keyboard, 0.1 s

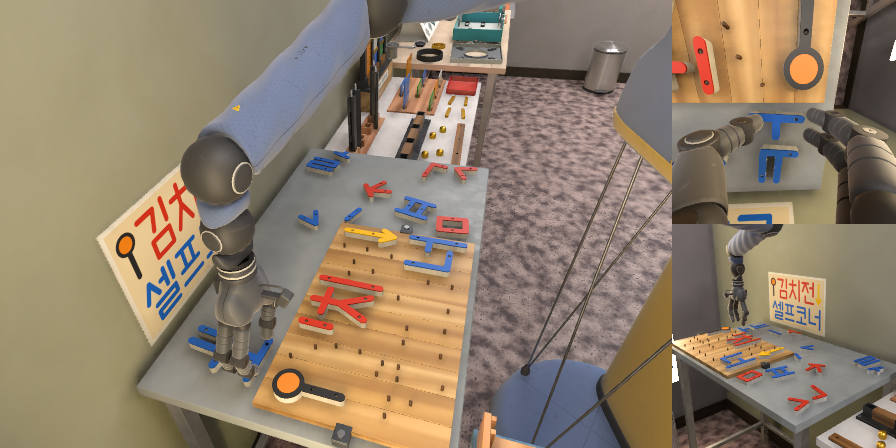R -176 652 481, -1 100 -4, -36 -4 -93, 55, tips 0 -39 177, 15 39 178, -15 38 178. Base. Camera 724, -3 62 78, 100 5 0

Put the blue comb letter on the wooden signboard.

> a21 w13 e1
